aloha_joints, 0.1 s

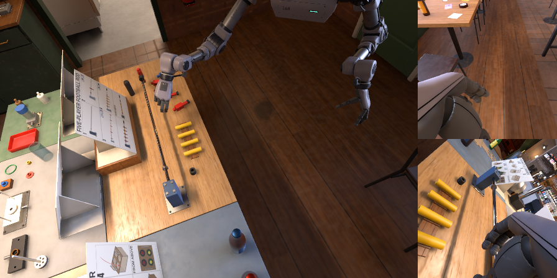R joints 27 28 83 28 -69 -31, 619 -491 1002, 14 -30 -94, 93 36 2, 39, tips 15 21 124, 23 75 125, 5 75 125, -11 41 66, -27 37 59. L joints -36 23 135 0 -74 98, 301 345 915, 29 -42 -86, -35 -88 31, 96, tips 15 12 123, 26 -105 124, 5 -106 125, -16 -106 122, -40 -102 103. Torso joints 536. Base. Camera 1223 150 1873, -47 -33 -82, -42 90 -11
[-0.622, 0.397, 2.350, -0.006, -1.295, 1.704, 1.00, 0.015, 0.012, 0.123, 0.026, -0.105, 0.124, 0.005, -0.106, 0.125, -0.016, -0.106, 0.122, -0.040, -0.102, 0.103, 0.479, 0.497, 1.443, 0.492, -1.199, -0.550, 0.41, 0.015, 0.021, 0.124, 0.023, 0.075, 0.125, 0.005, 0.075, 0.125, -0.011, 0.041, 0.066, -0.027, 0.037, 0.059, 0.536, 0.000, 0.000, 0.000]

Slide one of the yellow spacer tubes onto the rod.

[-0.624, 0.400, 2.350, -0.004, -1.292, 1.707, 1.00, 0.015, 0.012, 0.123, 0.026, -0.105, 0.124, 0.005, -0.106, 0.125, -0.016, -0.106, 0.122, -0.040, -0.102, 0.103, 0.467, 0.359, 1.459, 0.360, -1.151, -0.640, 0.40, 0.015, 0.023, 0.124, 0.023, 0.074, 0.125, 0.005, 0.073, 0.125, -0.011, 0.040, 0.065, -0.027, 0.038, 0.059, 0.536, 0.000, 0.000, 0.000]
